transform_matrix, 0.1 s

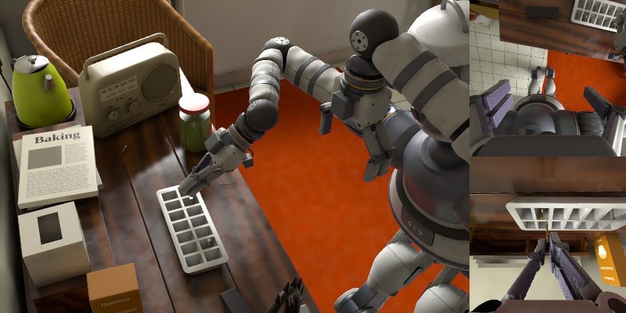R 451 -342 93, 74 -14 -66, 19 98 0, 7. L 276 -55 329, 0 0 -100, 0 -100 0, 120. Camera 798 413 930, -39 -63 -67, -85 52 1
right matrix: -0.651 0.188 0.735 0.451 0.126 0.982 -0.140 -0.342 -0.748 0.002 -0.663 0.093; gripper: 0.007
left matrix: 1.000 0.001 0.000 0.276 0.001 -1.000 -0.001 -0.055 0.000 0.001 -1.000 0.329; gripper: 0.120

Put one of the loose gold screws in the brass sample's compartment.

right matrix: -0.659 0.184 0.729 0.451 0.124 0.983 -0.137 -0.341 -0.742 0.000 -0.670 0.092; gripper: 0.004
left matrix: 1.000 0.000 0.001 0.276 0.000 -1.000 -0.001 -0.055 0.001 0.001 -1.000 0.329
